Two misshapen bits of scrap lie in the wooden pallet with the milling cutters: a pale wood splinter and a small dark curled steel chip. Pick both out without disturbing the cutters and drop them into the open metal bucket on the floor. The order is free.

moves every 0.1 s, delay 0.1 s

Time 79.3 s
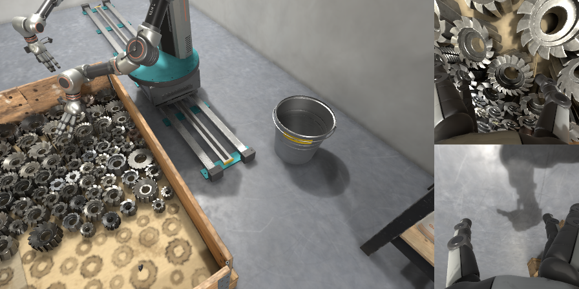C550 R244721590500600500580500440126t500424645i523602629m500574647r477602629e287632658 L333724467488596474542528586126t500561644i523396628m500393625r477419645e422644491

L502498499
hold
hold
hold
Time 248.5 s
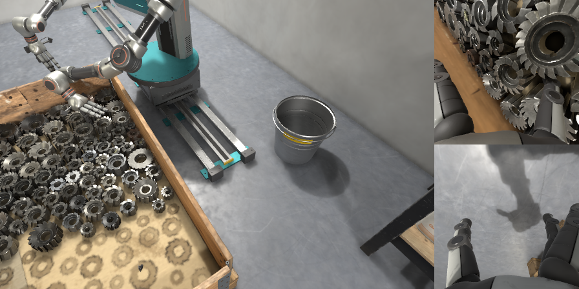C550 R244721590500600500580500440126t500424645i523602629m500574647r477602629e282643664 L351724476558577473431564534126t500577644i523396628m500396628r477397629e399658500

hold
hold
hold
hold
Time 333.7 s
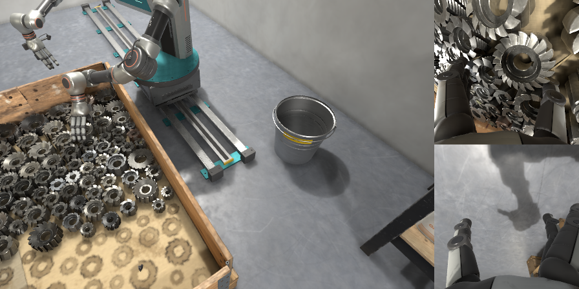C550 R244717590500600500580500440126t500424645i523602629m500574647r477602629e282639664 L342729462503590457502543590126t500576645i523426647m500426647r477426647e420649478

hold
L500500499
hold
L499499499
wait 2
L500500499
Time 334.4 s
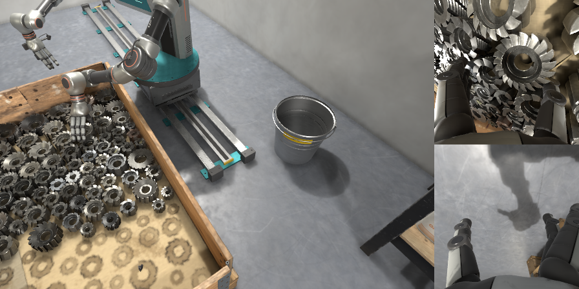C550 R244717590500600500580500440126t500424645i523602629m500574647r477602629e282639664 L341728462503590457502543590126t500576645i523426647m500426647r477426647e420649478

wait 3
Lt500498501
hold
L500500500
hold
Lt500497502
L500499500
hold
L500499499t500497501
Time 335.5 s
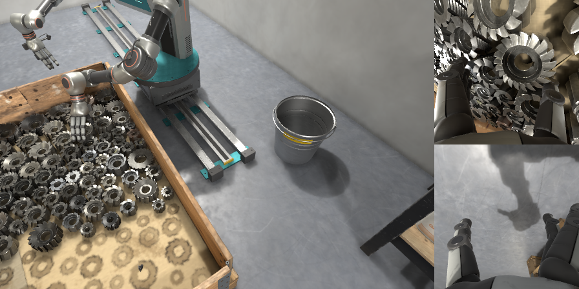C550 R244717590500600500580500440126t500424645i523602629m500574647r477602629e282639664 L341728462503590457502543590126t500576645i523426647m500426647r477426647e420649477

hold
Lt500497501
Lt500496501
hold
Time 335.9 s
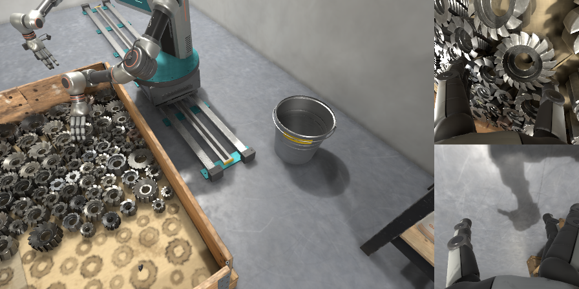C550 R244717590500600500580500440126t500424645i523602629m500574647r477602629e282639664 L342728462503590457502543590126t500576645i523426647m500426647r477426647e420649477

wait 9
Lt500496502
hold
hold
hold
hold
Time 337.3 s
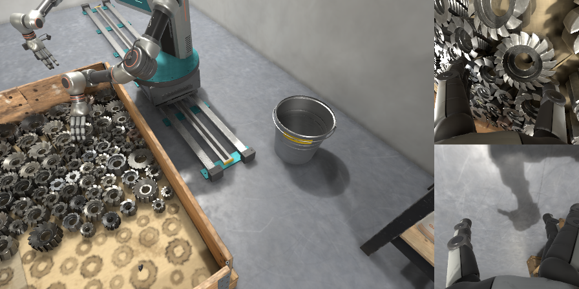C550 R244717590500600500580500440126t500424645i523602629m500574647r477602629e282639664 L342728462503590457502543590126t500576645i523426647m500426647r477426647e420648477

hold
hold
hold
hold
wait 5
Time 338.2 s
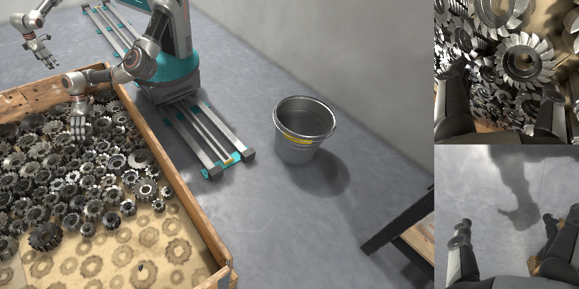C550 R244717590500600500580500440126t500424645i523602629m500574647r477602629e282639664 L342728462503590457502543590126t500576645i523426647m500426647r477426647e420648477

hold
hold
hold
Lt500495502
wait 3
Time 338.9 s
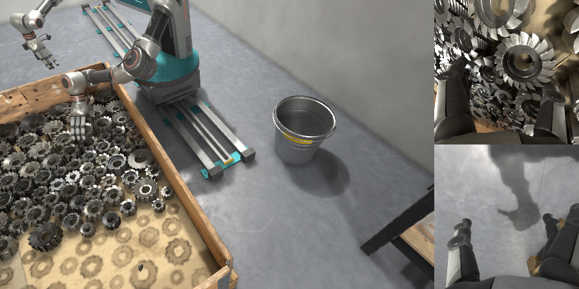C550 R244717590500600500580500440126t500424645i523602629m500574647r477602629e282639664 L342728462503590457502543590126t500576645i523426647m500426647r477426647e420648477

hold
hold
hold
hold
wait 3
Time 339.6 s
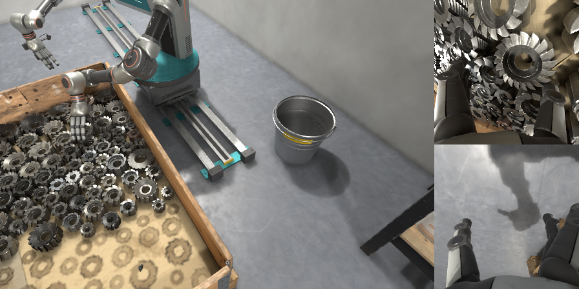C550 R244717590500600500580500440126t500424645i523602629m500574647r477602629e282639664 L342728462503590457502543590126t500576645i523426647m500426647r477426647e420648477

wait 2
L500499500t500495501
hold
L500498500t500496501
hold
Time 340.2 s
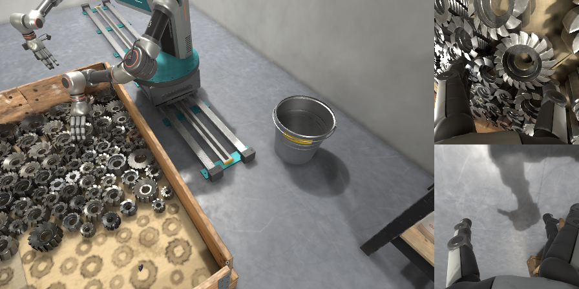C550 R244717590500600500580500440126t500424645i523602629m500574647r477602629e282639664 L342727462503590457503543590126t500574645i523426647m500426647r477426647e420648477

L499499499
Lt500497502
Lt500498502
hold
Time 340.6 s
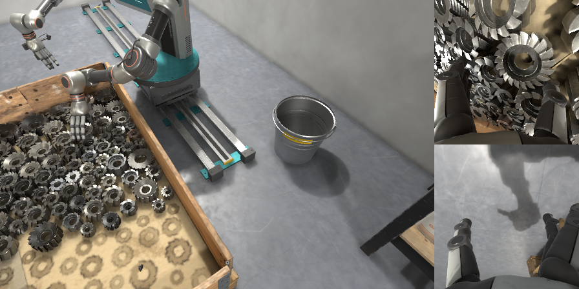C550 R244717590500600500580500440126t500424645i523602629m500574647r477602629e282639664 L341727462503590457503543590126t500575645i523426647m500426647r477426647e420648477

Lt500497501
hold
hold
hold
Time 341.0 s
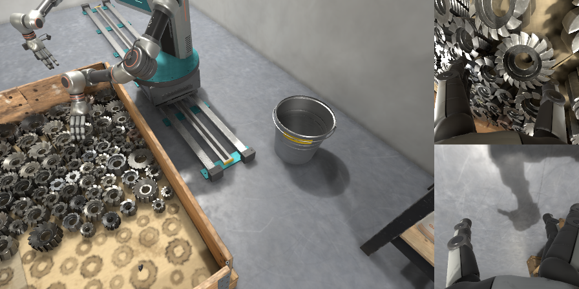C550 R244717590500600500580500440126t500424645i523602629m500574647r477602629e282639664 L341727462503590457503543590126t500575645i523426647m500426647r477426647e420648477

hold
hold
hold
hold
